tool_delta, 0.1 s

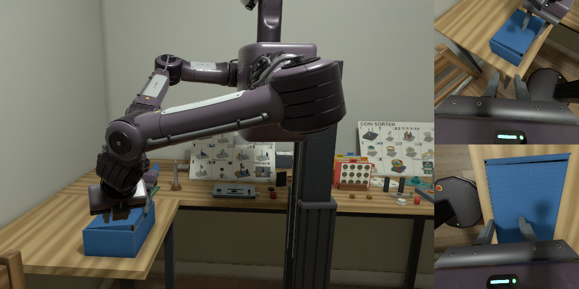R -244 401 892, -7 100 0, -100 -7 5, 49. L -230 319 662, -28 74 61, 91 0 42, 30. Base. Camera 1304, 0 22 98, 100 -1 0

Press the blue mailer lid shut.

R500501503517500500499 L500500500 B500500500
